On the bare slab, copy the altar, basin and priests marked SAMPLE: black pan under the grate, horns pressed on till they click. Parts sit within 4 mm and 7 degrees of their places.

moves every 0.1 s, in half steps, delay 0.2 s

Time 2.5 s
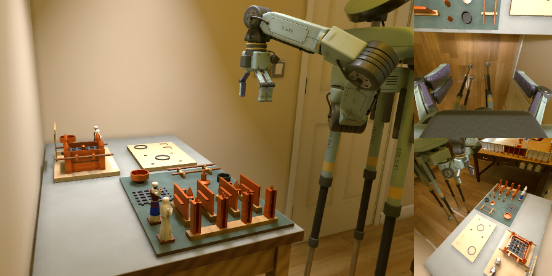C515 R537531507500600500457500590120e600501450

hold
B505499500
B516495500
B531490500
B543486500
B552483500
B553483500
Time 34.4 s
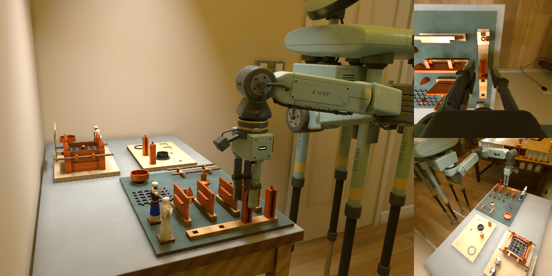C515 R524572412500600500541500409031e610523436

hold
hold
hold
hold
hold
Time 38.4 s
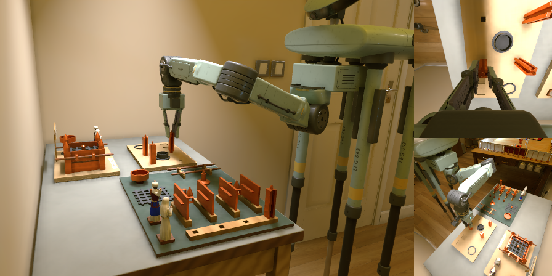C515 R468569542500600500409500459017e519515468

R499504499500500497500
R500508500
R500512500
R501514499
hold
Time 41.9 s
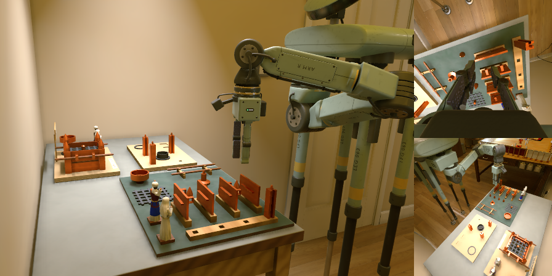C515 R526558441500600501515501401032e613517438

R536514433499476499500
R521514458497486500500
R509508481
hold
R500500500500498500500
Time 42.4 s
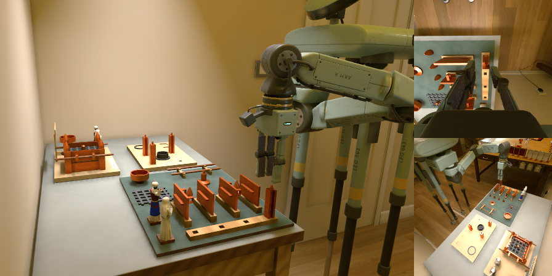C515 R538561420500600500541500409032e623520441

hold
R500500500500500500500
R499502501
R497514500500504500500
R499526499500506500500
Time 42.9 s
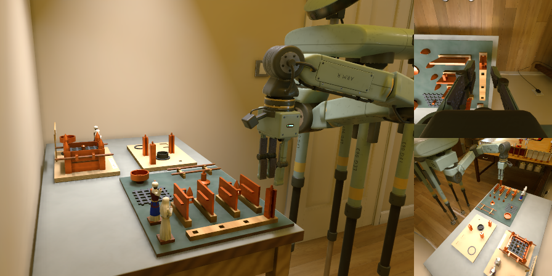C515 R538561419500600500542500409032e623520441

R500540500
R501544501
R500536500
R500522500
R500510500
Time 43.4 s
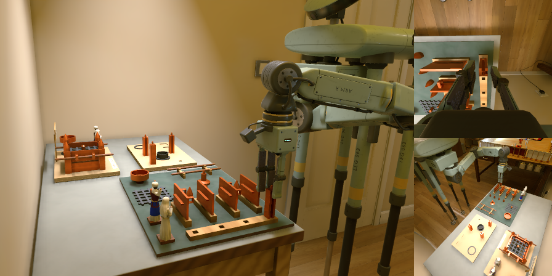C515 R538570419500600500539500408032e624524441

hold
hold
R500500500500500500476
hold
hold
hold
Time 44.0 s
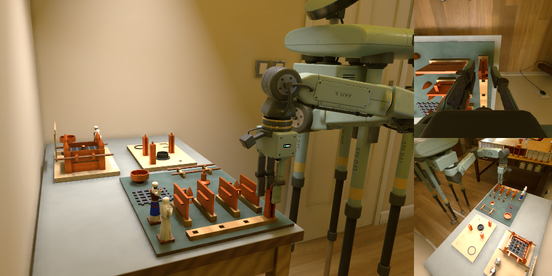C515 R538572419500600500540500408031e624526440

hold
hold
hold
hold
hold
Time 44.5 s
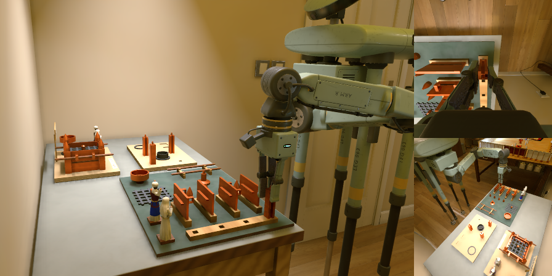C515 R538572419500600500540500408017e624526440

hold
R500484500
R500466500
R499446501
R497434506500506500500
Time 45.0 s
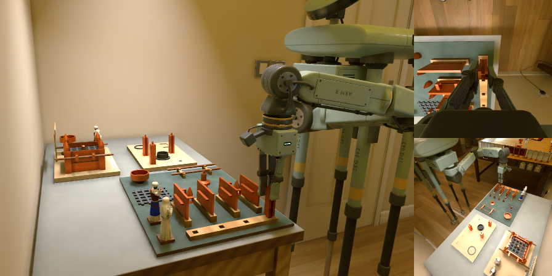C515 R538570419500600500540500408017e624525440

R485420525500522500500
R471420548500542500500
R459456571500564500500e465478494
R450498587500578500500e465482494
R445516594500584500500e455496487
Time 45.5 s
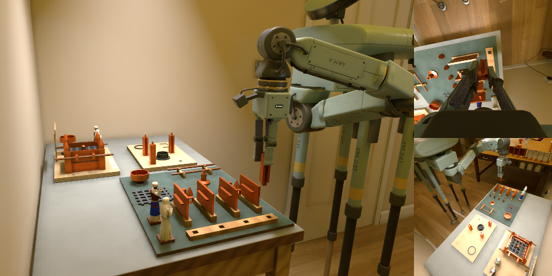C515 R533551426500600500517500402017e620517441

R444518596501584499500
R444518596503586500500
R445518594501584501500
R444518598501586501500
R445518597500584500500e422488496
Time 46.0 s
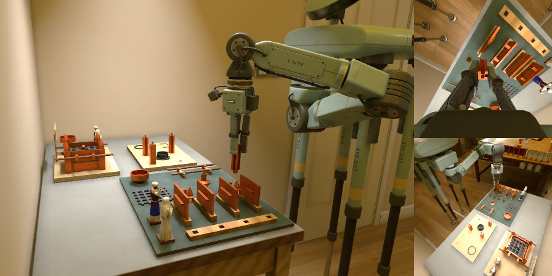C515 R518555452500600500442500419017e606517437

R445518594500584500500e421480503
R445516597503584500500
R445516594503584500500
R444516593501584501500
R445516594501582501500
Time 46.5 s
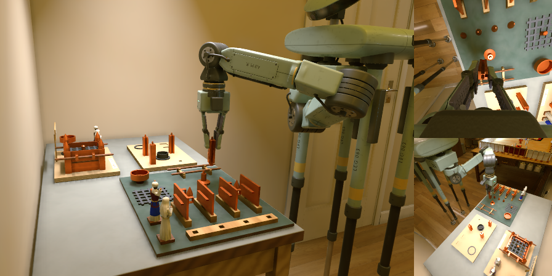C515 R503560478500600500401500486017e583517435

R445518597500586500500
R445518594500586500500
R446516591501582501500e401514540
R449516589501578501500e418488546
R456518579501568501500e433484546
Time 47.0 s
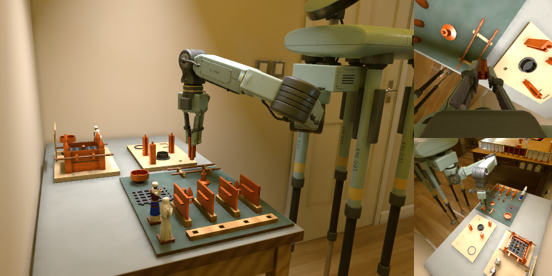C515 R488564504501600500421501562017e552522440

R468520557501550501500
R480522532501530501500
R490512512501514501500
hold
R500500500
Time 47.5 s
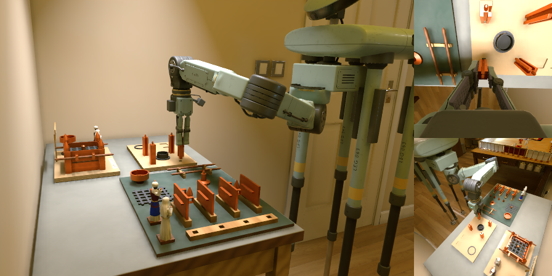C515 R479569519501600500459500591017e535522450

hold
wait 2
R500504500
R500510500499500499500
R500514500
R500512500
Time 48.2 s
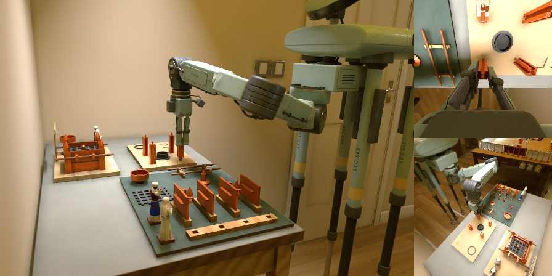C515 R479570520500600500459500591017e534523450

R500512500
R500512500
hold
R501502499
hold
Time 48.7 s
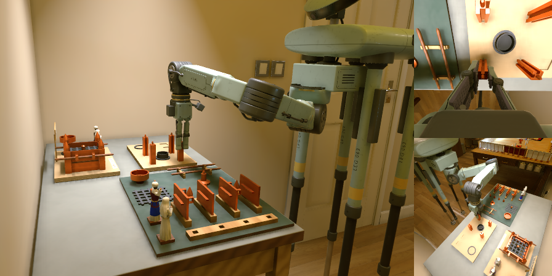C515 R478573520501600499459501591017e534524450

hold
R500502500500500500512
hold
hold
hold
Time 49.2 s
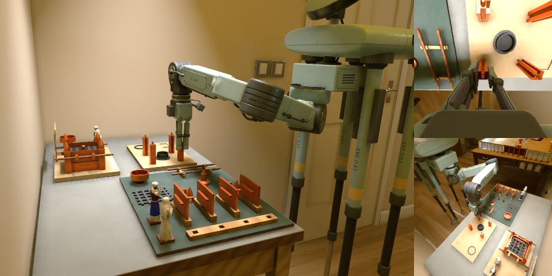C515 R479574519500600499459501591019e534524450

R500496500
R500482500
R500466500
R500442500
R500426497500496500491
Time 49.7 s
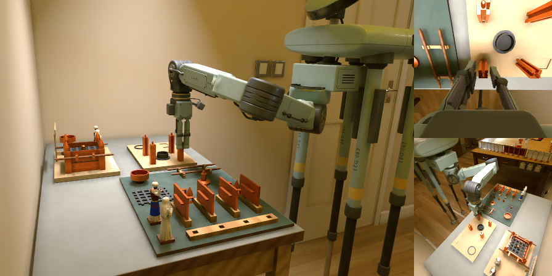C515 R479571519501600499459501591029e534524450

R505436482500472500500
R507460463499446501500
R510484449500428500500
R512496445500420500500
R512502442500416500500
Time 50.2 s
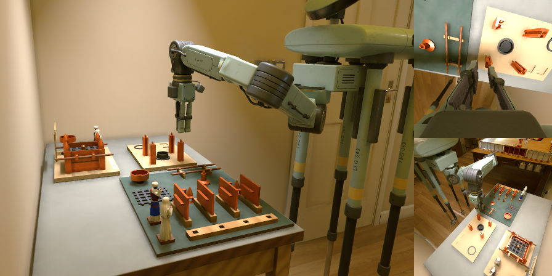C515 R480557514500600499436501577020e538515450

R512504442500416500500
R514506441500416500500
R513506444500418500500e542502480
R513506444500418500500e537506482
R512506442500416500500e544494486
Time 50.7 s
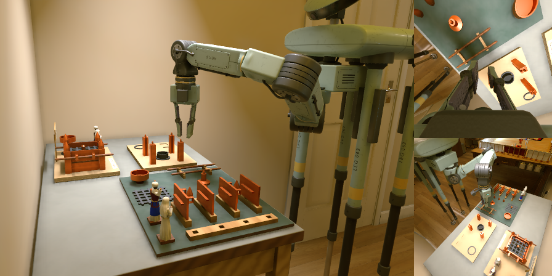C515 R484557498500600500400500508020e553510445

R513506444497416500500e541494489
R513506444497416500500e535510484
R512506442500416500500e539506486
R512506442500414500500
R512506442500416500500e537504490
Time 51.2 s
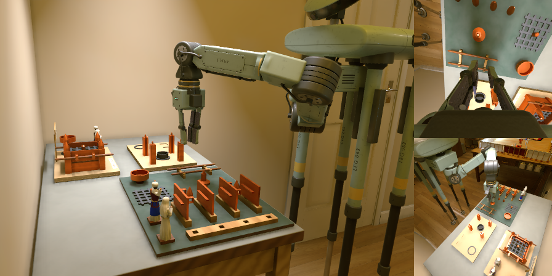C515 R487559483500600499424500435020e564511440

R513504444499418501500e532514487
R513506444499418501500
R512506442500416500500e535492497
R512506442500416500500e527512491
R513506444500418500500e526512492
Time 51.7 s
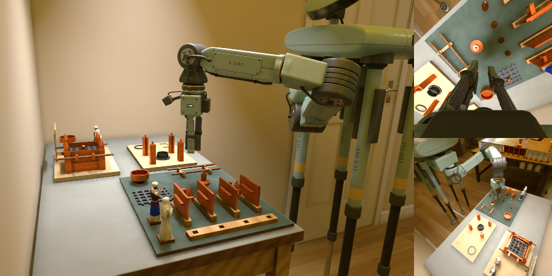C515 R491561467500600500493500400020e574511438

R513506444500416500500e530494500
R512504442497414500500e530482505
R513506444499416499500e521504497
R512506442500416500500e520516492
R512506442500416500500e523504498
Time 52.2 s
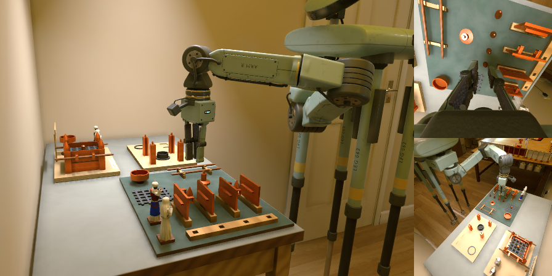C515 R494562452500600500566499425020e582511437

R513506444500416500500
R513506444499418501500e518496502
R512508442497416500500e514514495
R512510448500426500500e510514493
R510512455500434500500e510502499
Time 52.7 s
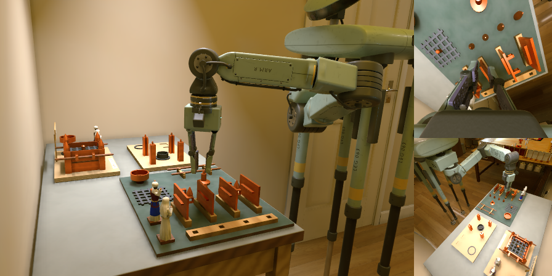C515 R498564436500600500600500495020e588512436

R508514468500452500500
R505514482500470500500
R502508490
R500502497497496500500
hold
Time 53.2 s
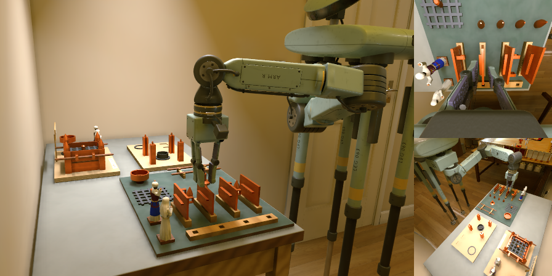C515 R500567427500600501591500541020e590514436

R500500500500500500500
R500502500
R500514500
R500526500
R500528500
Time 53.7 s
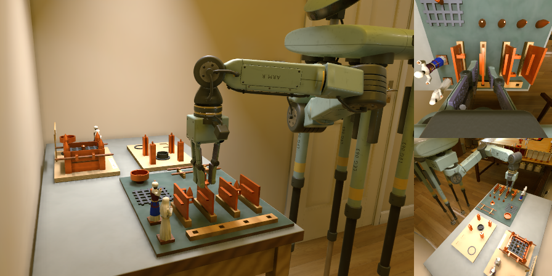C515 R500568427500600500591500541020e590513436

R500522500
R500512500
hold
hold
R500500500500502500480
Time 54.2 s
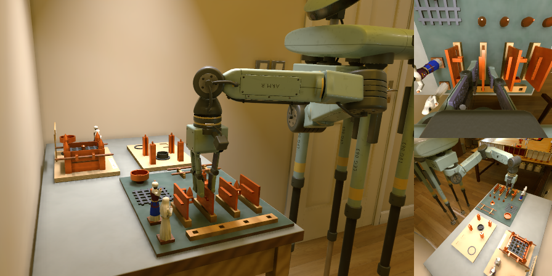C515 R500573427500600500591500541020e590516435

hold
R500500500500500500500
hold
hold
hold
hold
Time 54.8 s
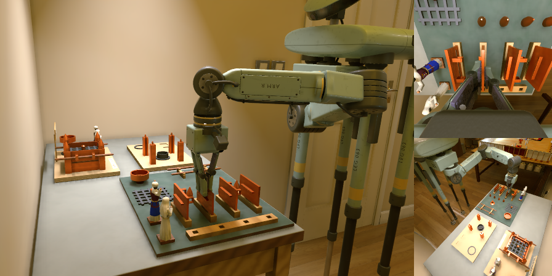C515 R500573427500600500591500541004e590516435

hold
hold
hold
R500484500
R500466500
